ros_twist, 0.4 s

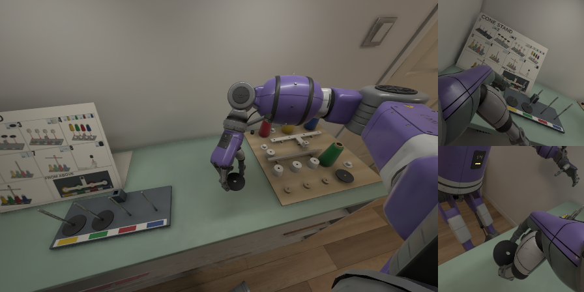R 338 -185 125, -31 -10 -95, -31 95 0, 33, tips 15 15 125, 15 80 125, 7 45 63, -10 43 56. L 337 395 176, 6 -86 -50, -100 -7 0, 96, tips 15 12 123, 21 -106 124, 4 -106 125, -13 -107 122. Base. Head -29 46. Camera 165 -39 490, 61 -34 -72, -48 -87 0

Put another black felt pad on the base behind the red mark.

right_twist: {linear: {x: 0.073, y: 0.218, z: 0.040}, angular: {x: 0.01, y: -0.01, z: -0.08}}
right_gripper: {position: 0.017}
right_thumb: {thumb_x: 0.000, thumb_y: 0.000, thumb_z: 0.000}
right_index: {index_x: 0.000, index_y: 0.000, index_z: 0.000}
right_middle: {middle_x: 0.000, middle_y: 0.000, middle_z: 0.000}
right_ring: {ring_x: 0.000, ring_y: 0.000, ring_z: 0.000}
left_twist: {linear: {x: 0.000, y: 0.000, z: 0.000}, angular: {x: 0.00, y: 0.00, z: 0.00}}
left_gripper: {position: 0.096}
left_thumb: {thumb_x: 0.000, thumb_y: 0.000, thumb_z: 0.000}
left_index: {index_x: 0.000, index_y: 0.000, index_z: 0.000}
left_middle: {middle_x: 0.000, middle_y: 0.000, middle_z: 0.000}
left_ring: {ring_x: 0.000, ring_y: 0.000, ring_z: 0.000}
cmd_vel: {linear: {x: 0.000, y: 0.000}, angular: {z: 0.000}}
head: {pan: 0.00, tilt: 0.00}
